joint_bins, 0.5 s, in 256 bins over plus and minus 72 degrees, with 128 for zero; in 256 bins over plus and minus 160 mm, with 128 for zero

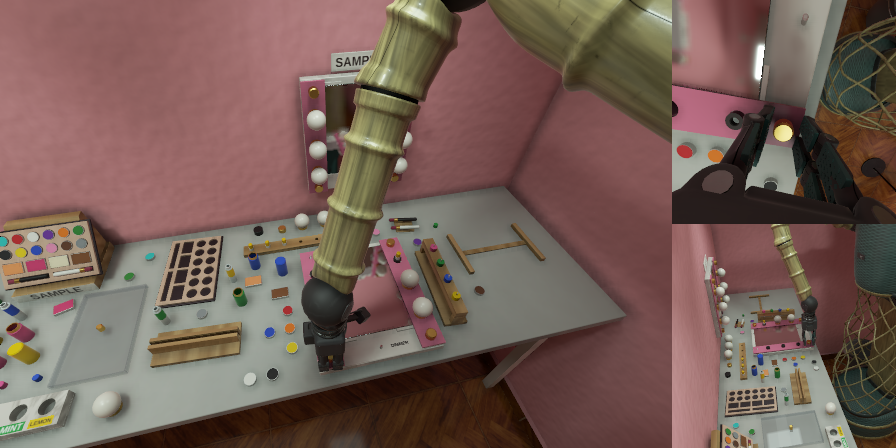R joints 107 -2 28 118 73 28 -129, 502 17 854, 0 0 -100, -93 37 0, 36. Torso joints 845. Camera 255 126 1541, 62 -32 -72, -46 -89 0

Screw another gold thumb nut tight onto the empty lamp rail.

128 128 128 128 128 127 125 4 128
